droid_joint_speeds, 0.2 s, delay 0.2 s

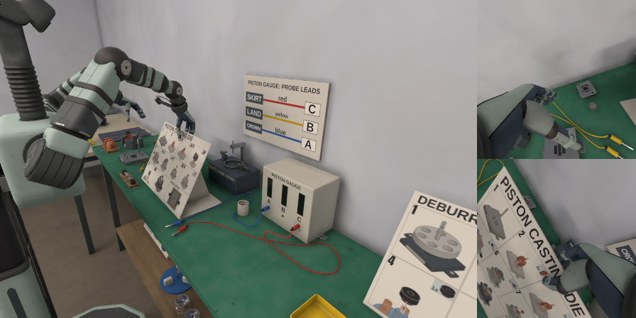R joints 145 -14 33 78 17 -42 5, 526 60 246, -28 -1 -96, 93 25 -27, 15, tips 13 24 104, 18 51 106, 3 52 105, -11 51 103. L joints 159 86 55 108 83 1 -38, 450 431 264, 14 -31 -94, -91 -41 0, 81, tips 13 10 103, 18 -89 104, 3 -89 105, -11 -90 102. Torso joints 742. Base. Camera 75 -927 570, 56 74 -38, 80 -60 0

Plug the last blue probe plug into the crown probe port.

[0.00, 0.00, 0.00, 0.00, 0.00, 0.00, 0.00, 1.00, 0.000, 0.012, 0.000, 0.000, -0.017, 0.001, 0.000, -0.020, 0.000, 0.000, -0.009, 0.000, 0.00, 0.00, 0.00, 0.00, 0.00, 0.00, 0.00, 0.00, 0.000, 0.000, 0.000, 0.000, 0.000, 0.000, 0.000, 0.000, 0.000, 0.000, 0.000, 0.000, 0.000, 0.000, 0.000, 0.00]
